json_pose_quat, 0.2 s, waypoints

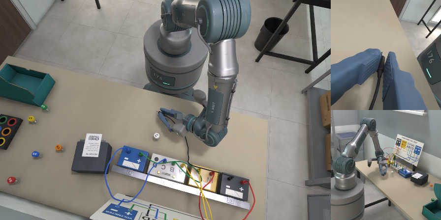R 389 118 49, -15 -87 -47, -99 14 6, 10. Base. Camera 712 258 830, -39 -16 -91, -45 89 4
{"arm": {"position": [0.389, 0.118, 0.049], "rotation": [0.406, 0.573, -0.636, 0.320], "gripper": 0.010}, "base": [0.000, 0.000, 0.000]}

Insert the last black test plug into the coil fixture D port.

{"arm": {"position": [0.389, 0.111, 0.075], "rotation": [0.363, 0.534, -0.702, 0.300], "gripper": 0.007}}
